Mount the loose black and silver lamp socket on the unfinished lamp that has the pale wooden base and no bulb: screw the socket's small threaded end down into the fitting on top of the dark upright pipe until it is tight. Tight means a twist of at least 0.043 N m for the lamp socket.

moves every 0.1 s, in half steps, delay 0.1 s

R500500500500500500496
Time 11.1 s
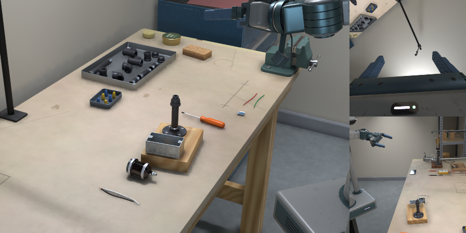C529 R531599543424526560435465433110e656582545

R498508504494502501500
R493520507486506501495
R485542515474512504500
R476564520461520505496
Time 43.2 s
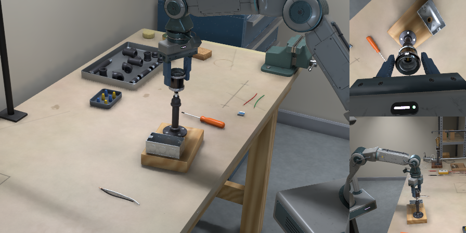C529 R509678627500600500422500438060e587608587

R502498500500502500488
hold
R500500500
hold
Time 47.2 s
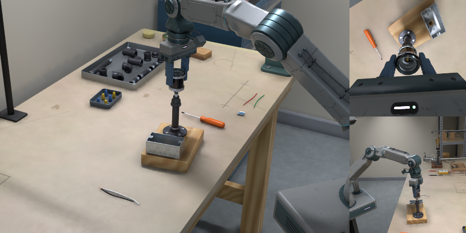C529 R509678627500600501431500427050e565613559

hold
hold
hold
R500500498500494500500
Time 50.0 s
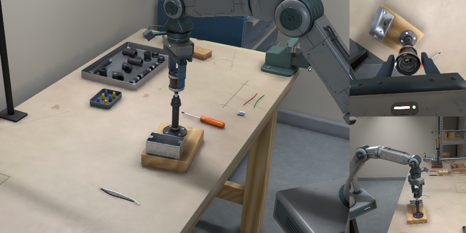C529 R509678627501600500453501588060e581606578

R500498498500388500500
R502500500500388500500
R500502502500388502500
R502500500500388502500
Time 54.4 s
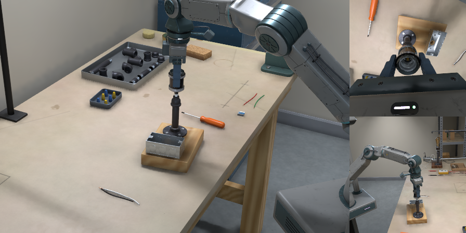C529 R509678627500600500487500401050e568611562

R500500502500606500500
R500500502498572500500
hold
R500500502500504500500
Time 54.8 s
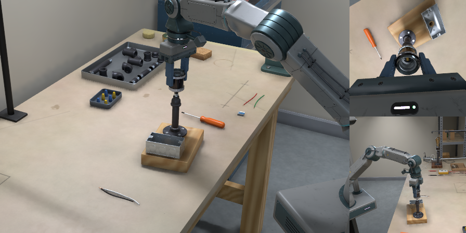C529 R509678627500600500432500427050e565613559

hold
R500500502500500500510
hold
R500500500500494500500
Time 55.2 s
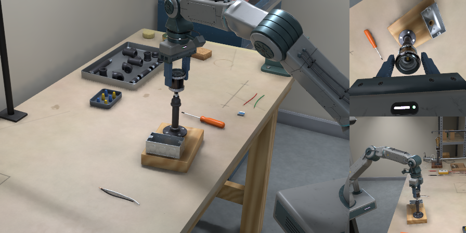C529 R509678627500600500431500427060e565613559

R500500498500458500500
R500500498500416500500
R502500500500392502500e513490511
R502500502502388502500
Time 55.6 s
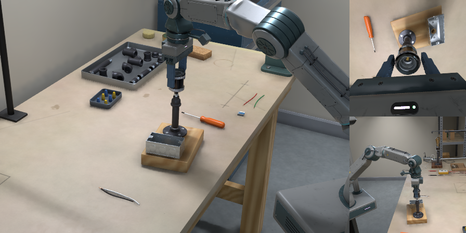C529 R509678627500600500465500406060e566612560

R500500500502388502500
R500500500502388500500
R502498500500386500500
R502498500500386500500
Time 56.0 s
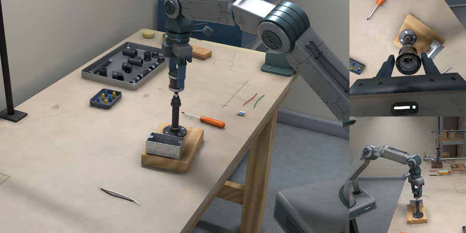C529 R509678627500600500544500410060e569610563

R500500500500388502500
R500500500500388502500
R502500500502388500500
R502500500502388500500
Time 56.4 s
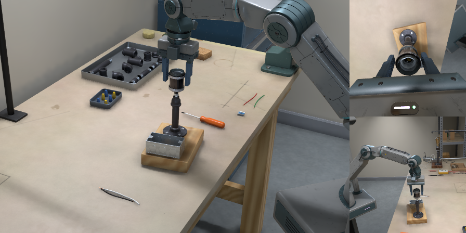C529 R509678627500600500596500471060e573608567

R500500498500388500500
R500498500500388502500
R500498500500388502500e511496513
R502500500500388500500
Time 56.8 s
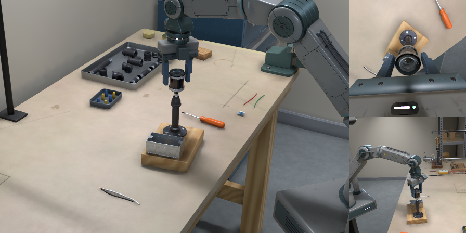C529 R509678627500600500587500550060e576607571

R500502498502388500500
R500500502502388502500
R502498500500388502500
R502500500500388500500
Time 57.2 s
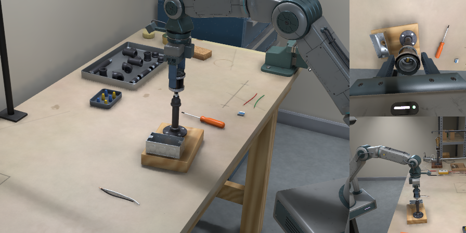C529 R509678627500600500523500597060e579606574

R500500500500388500500
R500500500502388500500
R500500500502386502500
R500500500500386502500
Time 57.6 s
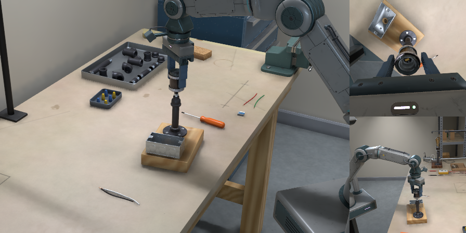C529 R509678627500600500445500583060e581606579

R502500500500388500500e509502513
R502500500500388500500
R500498498500388500500
R500500500500388502500
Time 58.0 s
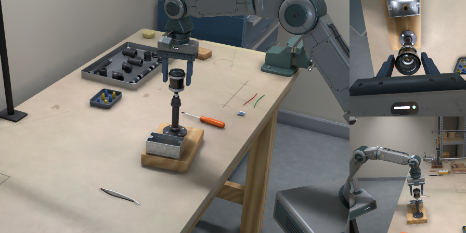C529 R509678627500600500401500516060e584606582

R500500502500388502500
R500500500500392502500
R500500500500428500500
hold
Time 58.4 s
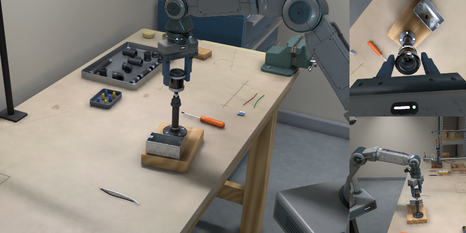C529 R509678627500600500418500442060e586607586

hold
hold
R500498500500500500488
hold
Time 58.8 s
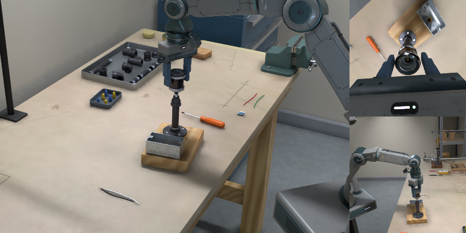C529 R509678627500600500421500438060e586608587

hold
hold
R502500500500520500500
R502500500500564500500
R500500500500598500500
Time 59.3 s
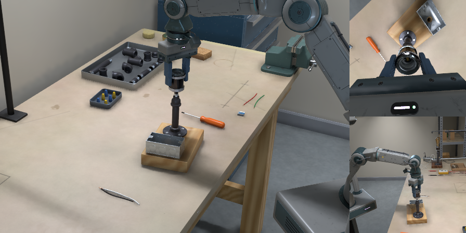C529 R509678627500600500418500442050e586608587

R500500500500610500500
R500500500500612500500
R500500500500612498500
R500500500500612498500e484496475
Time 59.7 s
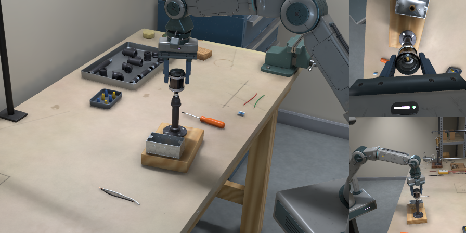C529 R509678627500600500401500514050e585607583

R500500500500614500500
R500500500500614500497
R500500500498612498500
R500500500498612498500
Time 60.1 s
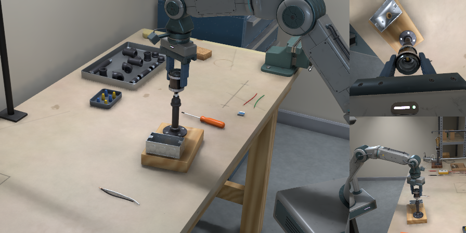C529 R509678627500600500443500582050e582606579

R500500500500612500500
R500500500500612500500
R500500500498612498500
R500500500498612498500
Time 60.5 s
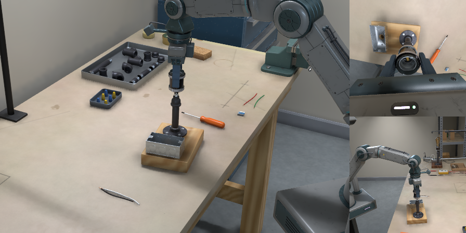C529 R509678627500600500520500598050e579606575

R500500500498612500500
R500500502500612500500e484506478
R498500502500612500500
R498500502498612500500
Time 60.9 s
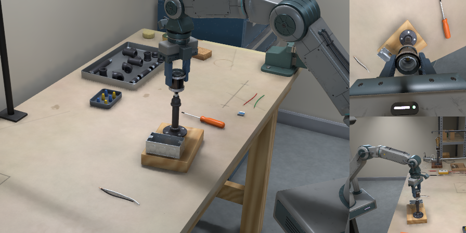C529 R509678627500600500585500553050e576607571

R500500502498612500500
R500500502498612500500
R500500502500614500500
R500500502500614500500
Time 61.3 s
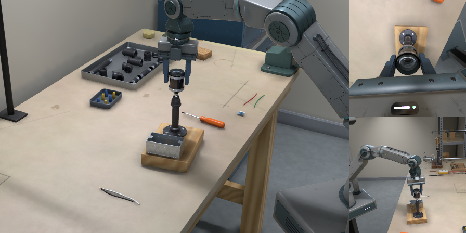C529 R509678627500600500597500474050e573608568

R500500502498612498500
R500500502498612498500e480512480
R500500502500612500500
R500500502500612500500
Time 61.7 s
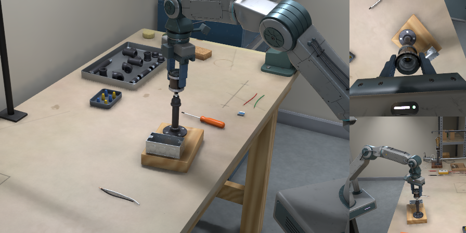C529 R509678627500600500547500412050e570610564

R500500502498612500500
R500500500498612498500
R500500500498612498500
R500500500498592500500
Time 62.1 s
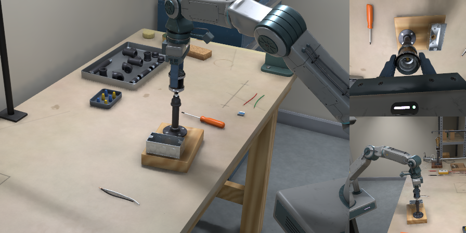C529 R509678627500600500468500405050e567612561

R500500500500550500500
hold
hold
R500500502498498500510
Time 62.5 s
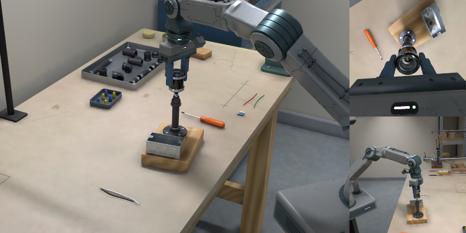C529 R509678627500600501431501427050e565613559

hold
R500500500500500500500
hold
R502498498500494500500
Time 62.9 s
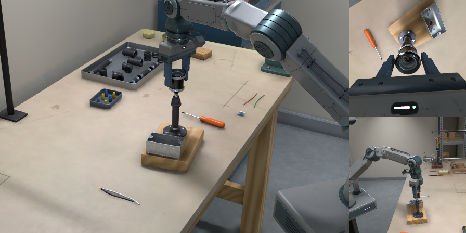C529 R509678627500600500432500427060e565613559

R502500500500458500500e502498502
R502500502502418502500
R500500500502394502500
R502500500500388500500
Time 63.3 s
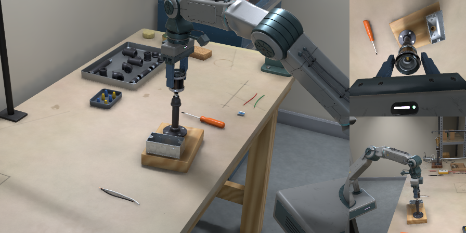C529 R509678627500600500456500410060e566612560

R500500500500388500500
R500500500502388502500
R500498500502388502500
R502498500500388500500
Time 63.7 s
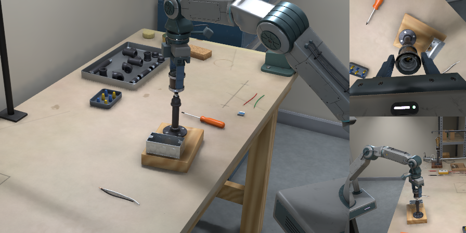C529 R509678627499600500544500410060e571609564

R500500500500388500500
R500500500500388502500e513494513
R502498500502388502500
R502500500502386500500
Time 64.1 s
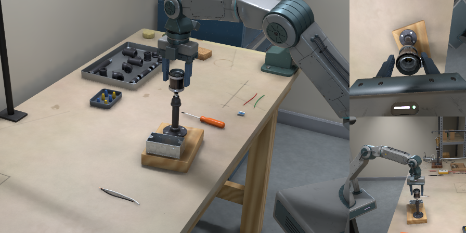C529 R509678627500600500592500461060e573608567

R500500500500386500500
R500500500500388500500
R500500500500388502500
R500500498500388502500
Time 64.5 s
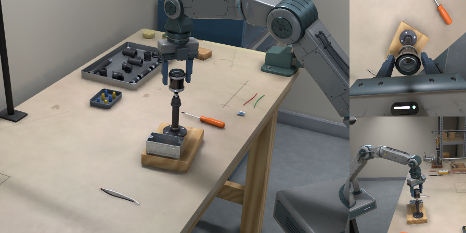C529 R509678627500600500591500541060e576607571

R502500500500388500500
R502500500502388500500
R500500500502388502500
R500498500500388502500e509500513
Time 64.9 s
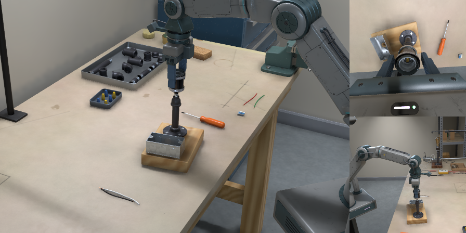C529 R509679627500600500532500595060e579606575

R500498500500388500500
R500500500500388500500
R500500500500388500500
R502500500502388502500
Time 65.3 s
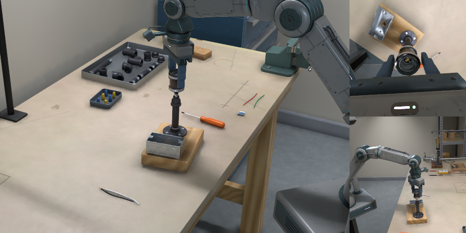C529 R508678627500600500453500588060e581606578

R500500500502388502500
R502500500500388500500
R502500500500388500500
R500500500500388502500
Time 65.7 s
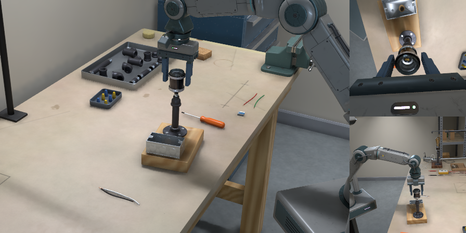C529 R509678627500600500404500527060e584606582

R500500500500386502500
R500500500500392500500
R500500500500428500500
hold
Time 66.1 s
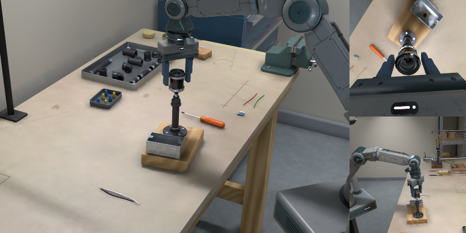C529 R509678627500600500414500449060e586607587

hold
hold
R500500500500500500488
hold
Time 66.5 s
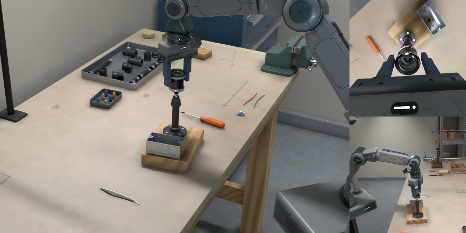C529 R509678627500600500421500438060e587608587

hold
hold
R500500500500522500500
R500500500500564500500
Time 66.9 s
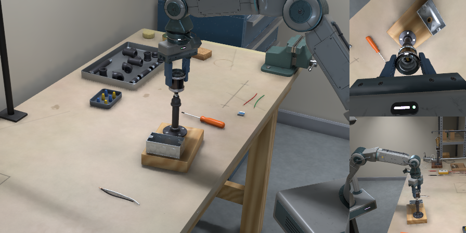C529 R509678627500600500421500438049e587608587

R500500500500598500500e488494477
R500500500500610500500
R500500500500612498500
R500500500500612498500
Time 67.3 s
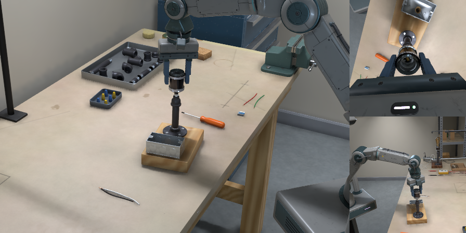C529 R509678627500600500400500493050e585607584

R500500500500612500500
R500500500500612500500
R500500500498612498500
R500500500498612498500
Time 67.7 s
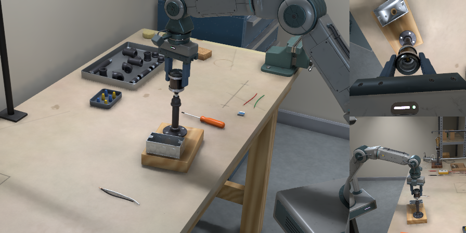C529 R509678627500600500427500568050e582606580

R500500500500612500500
R500500500500612500500
R500500500498612498500e482504478
R500500500498612498500
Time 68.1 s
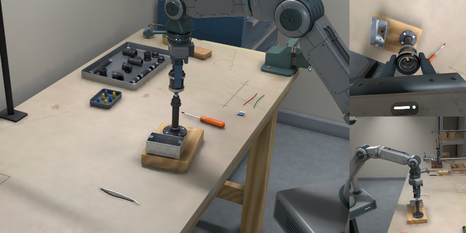C529 R509679627500600500499500600050e580606576

R500500500500614498500
R500500500500614500500
R500500500498612500500
R500500500498612500500
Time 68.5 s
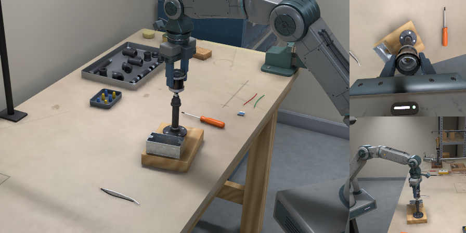C529 R509679627500600500573500568050e577607572

R500500500498612500500
R500500500500612500500
R500500502500612500500
R500500502498612500500e482510480
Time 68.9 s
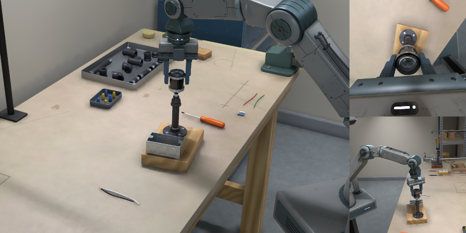C529 R509679627500600500600500494050e574607569

R500500502498612500500
R500500500500612498500
R500500500500612498500
R500500500498612500500
